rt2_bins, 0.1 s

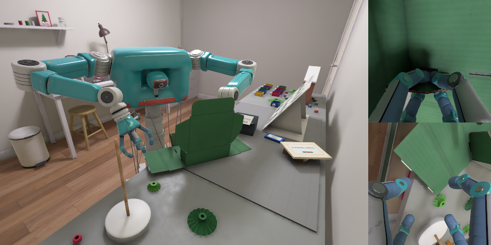R 503 -186 85, 38 33 -86, 91 5 41, 69, tips 0 -41 123, 42 0 123, 0 41 123, -42 0 123. L 543 163 40, 23 -14 -96, -72 -69 -7, 1, tips 0 7 123, 7 0 122, 0 -7 122, -7 0 123. Base. Camera 1085 -283 464, -82 38 -43, 42 91 2

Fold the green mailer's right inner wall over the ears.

0 128 128 127 128 128 128 115 128 128 128 128 128 128 128 128 128 128 128 128 128 128 128 129 128 128 255 128 128 128 128 128 128 128 128 128 128 128 128 128 128 128
